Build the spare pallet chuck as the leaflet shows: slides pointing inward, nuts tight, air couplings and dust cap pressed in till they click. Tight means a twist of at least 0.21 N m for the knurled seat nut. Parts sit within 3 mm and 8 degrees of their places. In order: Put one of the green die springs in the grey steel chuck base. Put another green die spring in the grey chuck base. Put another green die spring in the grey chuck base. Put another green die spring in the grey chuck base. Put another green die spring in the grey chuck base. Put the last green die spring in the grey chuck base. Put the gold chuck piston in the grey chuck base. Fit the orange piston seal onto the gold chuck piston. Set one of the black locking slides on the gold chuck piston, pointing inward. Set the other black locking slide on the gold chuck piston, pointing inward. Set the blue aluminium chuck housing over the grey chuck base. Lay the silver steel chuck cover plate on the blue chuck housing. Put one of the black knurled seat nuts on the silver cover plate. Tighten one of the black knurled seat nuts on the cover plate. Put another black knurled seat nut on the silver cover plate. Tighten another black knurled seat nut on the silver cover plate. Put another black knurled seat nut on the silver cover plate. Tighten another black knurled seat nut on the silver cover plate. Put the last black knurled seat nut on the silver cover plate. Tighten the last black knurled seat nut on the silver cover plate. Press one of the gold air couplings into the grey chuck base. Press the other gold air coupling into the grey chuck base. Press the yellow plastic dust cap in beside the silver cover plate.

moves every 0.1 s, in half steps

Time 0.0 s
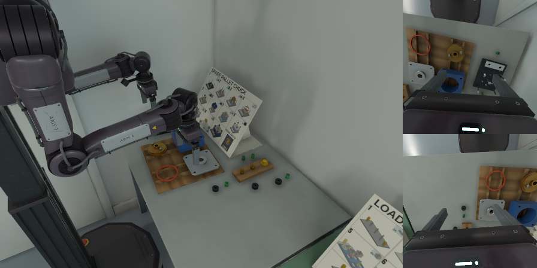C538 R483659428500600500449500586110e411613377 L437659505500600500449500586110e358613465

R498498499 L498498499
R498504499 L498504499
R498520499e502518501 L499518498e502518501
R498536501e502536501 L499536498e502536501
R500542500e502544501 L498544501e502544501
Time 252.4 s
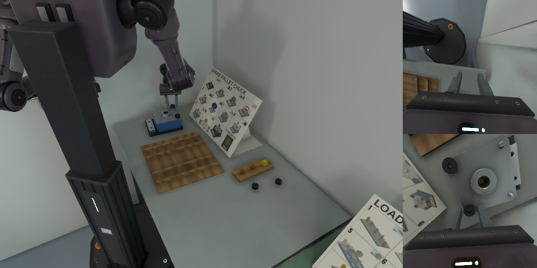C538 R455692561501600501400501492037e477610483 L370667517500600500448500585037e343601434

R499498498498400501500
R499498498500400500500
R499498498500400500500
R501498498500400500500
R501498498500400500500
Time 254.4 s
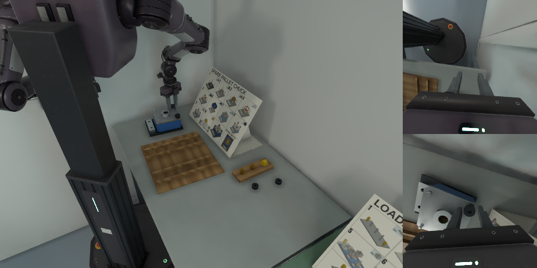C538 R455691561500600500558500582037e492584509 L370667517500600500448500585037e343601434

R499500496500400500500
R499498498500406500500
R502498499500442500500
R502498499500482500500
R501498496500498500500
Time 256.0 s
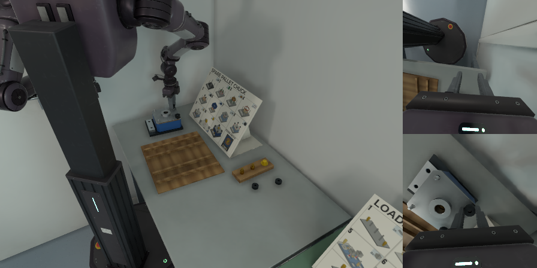C538 R455692561500600500540500592025e492581511 L370667517500600500448500585037e343601434

R499498498502604499500
R499498498502604499500e500532477
R499498498502604501500
R500498500502604501500
R500498500500604500500
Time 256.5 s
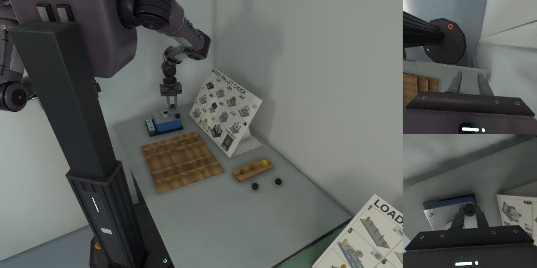C538 R455692561500600500599500516025e492589505 L370667517500600500448500585037e344601433

R500498500500606500500
R500498500502606499500
R500498500502604499500
R499498498502604499500
R499498498502604499500
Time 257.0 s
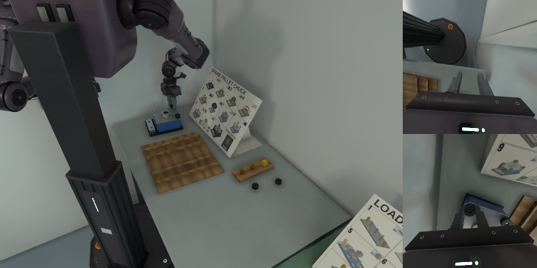C538 R455692561500600500565500424025e490596500 L370667517500600500448500585037e344601433

R499498498502604499500
R499498498502604499500
R499498498500604500500
R499498498502604501500
R499498498502604501500
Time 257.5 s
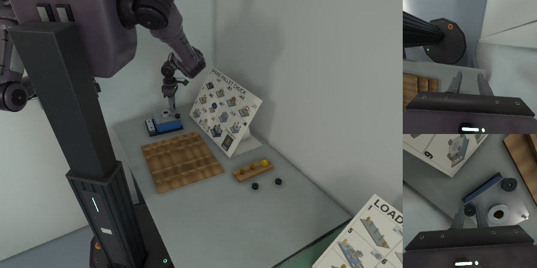C538 R455692561500600500471500404025e486602494 L370667517500600500448500585037e344601433

R499496498500604500500
R499496498500604500500
R499496498500604500500
R499496498502604499500
R499496498502604499500
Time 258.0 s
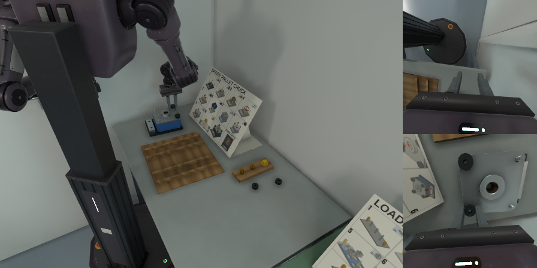C538 R455692561500600500403500474025e480609486 L370667517500600500448500585037e344601433

R499496498500604500500
R499496498500604500500
R499496498502604499500
R499496498502604499500
R499496498501604502500
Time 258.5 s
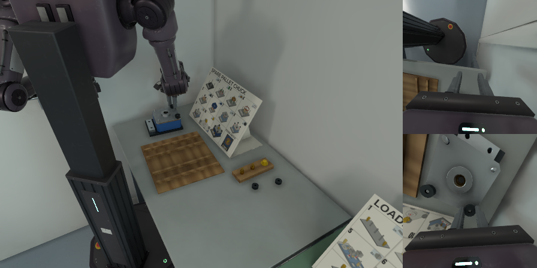C538 R455692561500600500420500560025e471614478 L370667517500600500448500585037e344601433

R498496499501604502500
R498496499502598499500
R499496498502562499500
hold
hold
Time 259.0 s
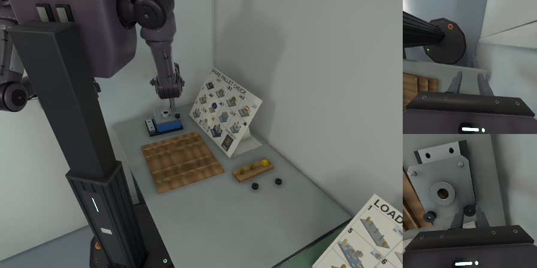C538 R455692561500600500474500597027e466615474 L370667517500600500448500585037e344601433

R499498498500502500510
hold
hold
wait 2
R499498498
hold
